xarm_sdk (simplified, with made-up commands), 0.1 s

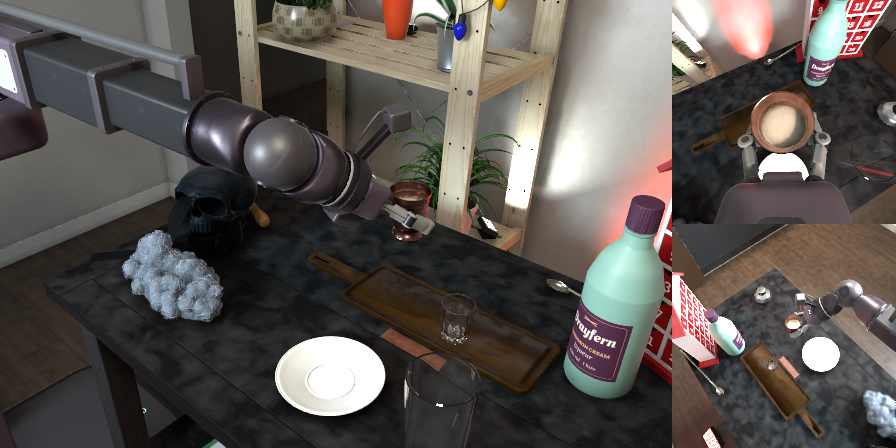R 222 -845 1179, 75 -35 -56, -43 -90 -1, 42. Camera -317 -1201 1552, 64 57 -52, 67 -75 0
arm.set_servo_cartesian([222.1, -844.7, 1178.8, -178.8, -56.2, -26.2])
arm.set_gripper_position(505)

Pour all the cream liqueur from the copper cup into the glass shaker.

arm.set_servo_cartesian([179.6, -877.0, 1178.7, -179.0, -56.2, -26.2])
arm.set_gripper_position(388)
